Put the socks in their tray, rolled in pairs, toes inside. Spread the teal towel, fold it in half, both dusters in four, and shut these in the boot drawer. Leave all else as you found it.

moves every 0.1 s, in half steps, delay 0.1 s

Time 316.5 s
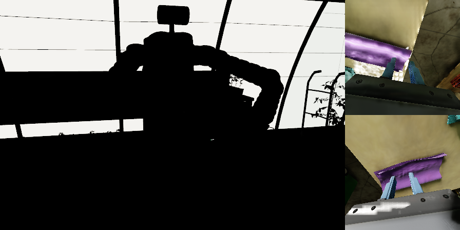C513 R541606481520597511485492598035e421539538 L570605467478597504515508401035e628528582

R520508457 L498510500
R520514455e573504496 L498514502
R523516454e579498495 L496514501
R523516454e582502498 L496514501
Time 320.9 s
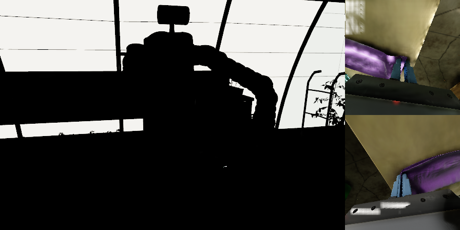C513 R549622467517596521484481597003e445544539 L568622468477596515516519403010e618536578

hold
hold
L499500504502500500495
L499502504502500500495
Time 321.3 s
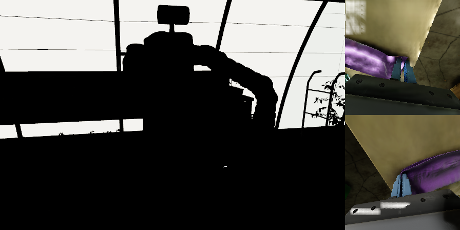C513 R549622467517596521485481597003e445544539 L568622468477596515516519403009e618536578

L499502504500500500495
hold
hold
R497492503494500499500 L499494504496500499500
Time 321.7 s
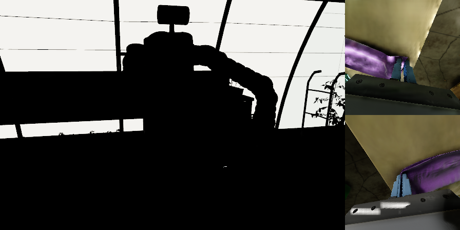C513 R549622467517596521485481597003e445544539 L568622468477596515516519403009e618537579

R497484503490500498500 L499484506492500498500
R496476507488500497500e495492497 L498476508488500497500e508494502
R496472509488500497500 L496470507486500497500e510490502
R495470511486500499500 L498470510486500499500e511492505
